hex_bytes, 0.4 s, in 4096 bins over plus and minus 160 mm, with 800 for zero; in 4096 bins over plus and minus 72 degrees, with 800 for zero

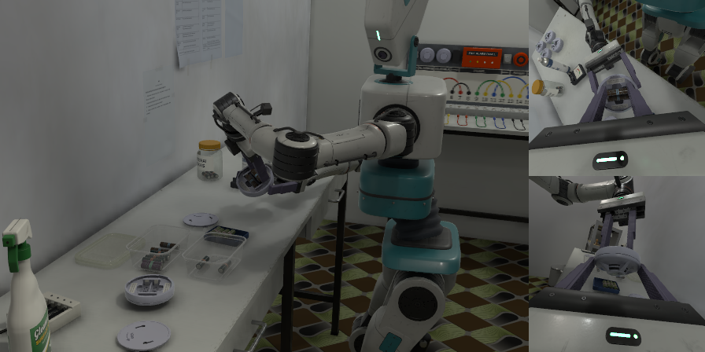R -14 524 1604, -58 -15 -80, -78 -17 60, 102. L -8 486 1589, 28 77 57, 54 36 -76, 48. Base. Camera 648, 0 30 95, 100 -2 0

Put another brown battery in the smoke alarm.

8008008008008008004837DB7C18D6800800800B45800800800
